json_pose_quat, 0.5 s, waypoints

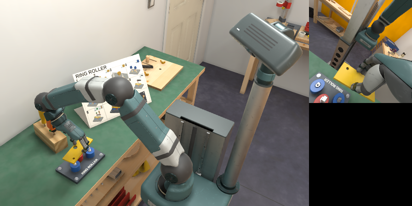R 97 -428 193, -12 1 -99, 2 100 1, 39, tips 15 20 124, 23 71 125, 4 76 125. Base. Camera 727 242 1133, -70 -37 -62, -51 86 7
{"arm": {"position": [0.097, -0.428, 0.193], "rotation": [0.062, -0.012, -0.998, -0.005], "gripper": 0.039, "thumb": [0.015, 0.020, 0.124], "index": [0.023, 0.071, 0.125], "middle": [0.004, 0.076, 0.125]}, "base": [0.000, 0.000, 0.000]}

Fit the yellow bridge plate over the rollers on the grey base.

{"arm": {"position": [0.045, -0.477, 0.158], "rotation": [0.055, -0.069, -0.996, -0.008], "gripper": 0.024, "thumb": [0.020, 0.061, 0.107], "index": [0.020, 0.043, 0.115], "middle": [0.004, 0.062, 0.121]}}
